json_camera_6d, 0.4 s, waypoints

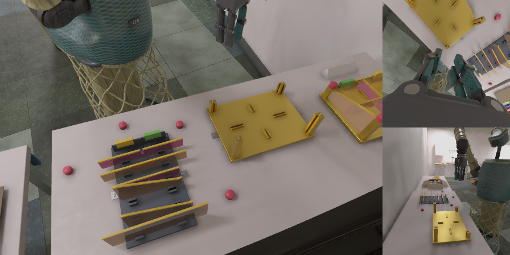R 103 -253 658, 1 58 82, -63 64 -44, 31. Base. Camera 736, -1 -58 -82
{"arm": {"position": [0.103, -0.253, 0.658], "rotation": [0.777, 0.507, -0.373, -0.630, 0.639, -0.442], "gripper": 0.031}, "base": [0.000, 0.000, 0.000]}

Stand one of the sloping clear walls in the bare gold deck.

{"arm": {"position": [0.047, -0.130, 0.611], "rotation": [0.926, 0.298, -0.231, -0.377, 0.755, -0.536], "gripper": 0.020}, "base": [0.000, 0.000, 0.000]}
